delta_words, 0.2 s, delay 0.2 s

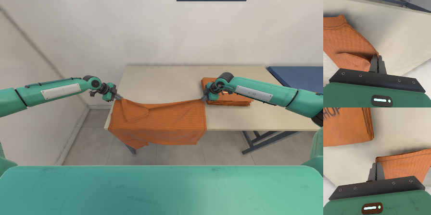R 291 564 502, -17 95 24, 0 25 -97, 2. L -284 562 504, 43 87 23, 0 -26 97, 2. Base. Head 0 53. Camera 656, 0 80 60, 100 0 0

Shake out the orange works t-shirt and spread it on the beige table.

R down 10 away 76 tipaway 3 close 2 L down 8 away 77 tipaway 3 close 2 B500500500 E500500
